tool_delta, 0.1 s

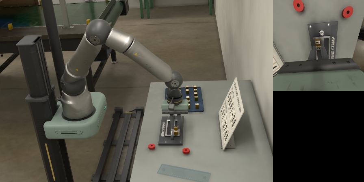R 86 929 1428, -1 100 0, -99 -1 13, 15. Base. Camera 977, -4 46 89, 100 9 0

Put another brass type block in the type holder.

R501499509500500500485 B500500500
